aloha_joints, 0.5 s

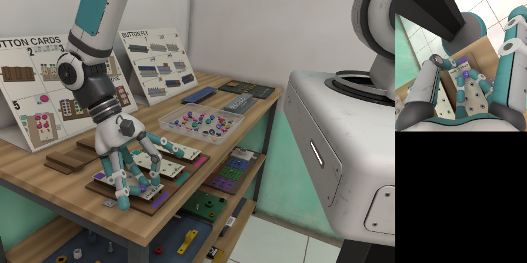R joints 13 49 106 2 59 1, 407 -70 49, -55 15 -82, 79 -21 -57, 30, tips 0 -21 145, 108 -35 134, 15 19 146, -15 19 146, -103 -33 136. Torso joints 780. Base. Camera 264 410 393, 9 -91 -41, -99 -13 8
[0.221, 0.859, 1.856, 0.033, 1.036, 0.011, 0.19, 0.000, -0.021, 0.145, 0.108, -0.035, 0.134, 0.015, 0.019, 0.146, -0.015, 0.019, 0.146, -0.103, -0.033, 0.136, 0.780, 0.000, 0.000, 0.000]

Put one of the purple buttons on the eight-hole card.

[0.220, 0.864, 1.851, 0.034, 1.036, 0.012, 0.22, 0.000, -0.025, 0.146, 0.112, -0.036, 0.130, 0.015, 0.021, 0.146, -0.015, 0.021, 0.146, -0.110, -0.036, 0.131, 0.780, 0.000, 0.000, 0.000]
